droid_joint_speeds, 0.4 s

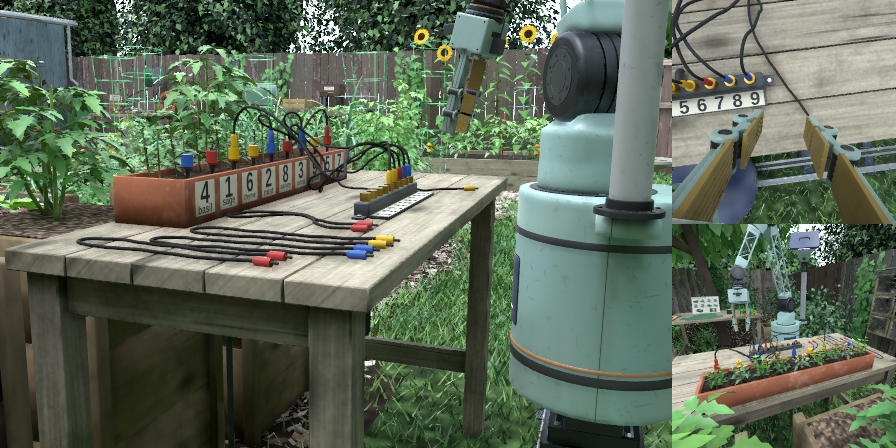R joints 61 14 135 26 24 -69, 342 -437 171, 23 -4 -97, -26 -97 -2, 58. Torso joints 33. Camera 20 1204 228, 35 -92 -18, -93 -36 1

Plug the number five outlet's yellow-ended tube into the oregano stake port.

[-0.19, 0.22, -0.24, -1.09, 0.22, 0.66, 0.67, 0.000]
